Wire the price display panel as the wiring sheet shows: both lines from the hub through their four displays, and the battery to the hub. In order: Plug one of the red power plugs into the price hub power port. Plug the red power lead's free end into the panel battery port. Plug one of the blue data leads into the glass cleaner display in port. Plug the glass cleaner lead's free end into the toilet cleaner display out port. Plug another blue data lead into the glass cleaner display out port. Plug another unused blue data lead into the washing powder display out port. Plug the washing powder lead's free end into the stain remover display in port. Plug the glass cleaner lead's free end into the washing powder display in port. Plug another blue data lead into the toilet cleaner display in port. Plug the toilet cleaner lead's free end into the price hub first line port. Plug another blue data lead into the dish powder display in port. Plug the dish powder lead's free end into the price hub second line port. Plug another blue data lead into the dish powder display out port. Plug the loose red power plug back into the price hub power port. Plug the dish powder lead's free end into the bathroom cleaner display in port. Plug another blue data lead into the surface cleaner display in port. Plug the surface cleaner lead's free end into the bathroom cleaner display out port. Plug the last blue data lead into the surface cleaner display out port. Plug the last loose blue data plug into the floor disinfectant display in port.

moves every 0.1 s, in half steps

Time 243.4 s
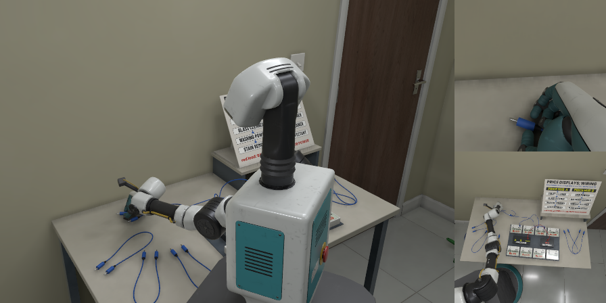C525 R408724592450586493486500599009t518530606i518565608m506544574r490540566l478539560e494674514

hold
hold
Rt500504500i501495500
hold
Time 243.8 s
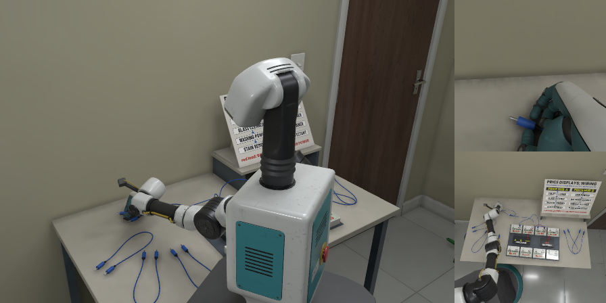C525 R408724592450586493486500599006t518532606i518562608m506544574r490540566l478539560e494674514

Ri500495500
Rt499502500i500495500
Ri500495500
Rt499499499i500498499
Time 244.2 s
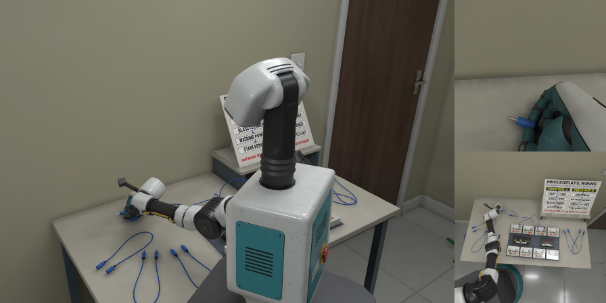C525 R408724592450586494486499599002t518534606i518558608m506544574r490540566l478539560e494674514

Rt500505497i501494497m500500498r500500498l501501498
Rt501510495i502490494m500500497r500500497
Ri502491495m500500497l501501497
R501490498t500506498i501495498m500500497r500500497
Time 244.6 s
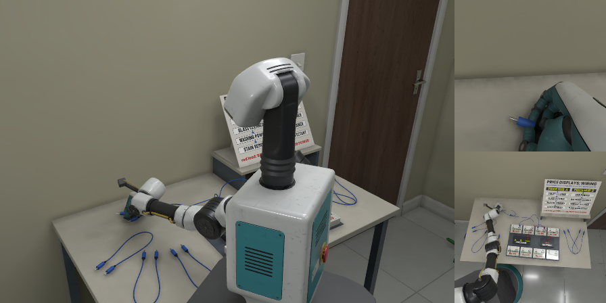C525 R409724591450586493486500599000t518535605i519556607m506544571r490540563l479540557e494674514

R501480498t500504499m500500497r500500497l500500498
R501466498m500500497r500500497l500500498
R500456497m500500497r500500497l500500498
R500446497m500500497l500501498
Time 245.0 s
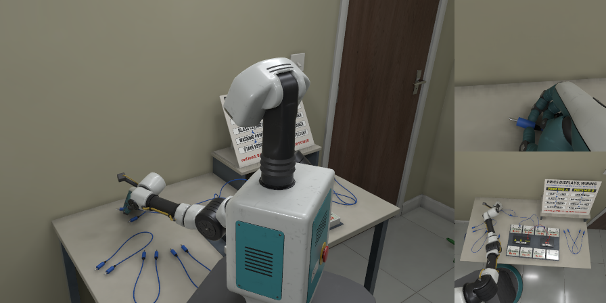C525 R408719592450586493486500599001t517534606i519556607m506544567r490540560l479540555e495674514

R501442498m500500497r500501497l500501498
R501460498
R501482498m500501498l500501498
Rm500501498r499501499
